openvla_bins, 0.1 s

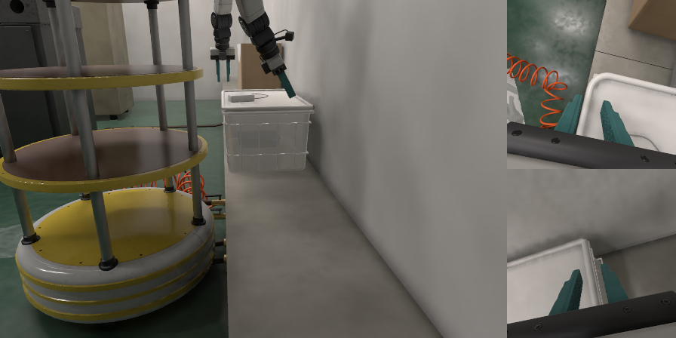R 127 -268 1185, 48 71 51, 10 54 -84, 32. L -143 -430 1632, -2 83 55, 100 -4 8, 32. Camera 450, -1 -94 -33

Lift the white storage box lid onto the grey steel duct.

128 128 128 128 128 128 74 128 128 128 128 128 128 75
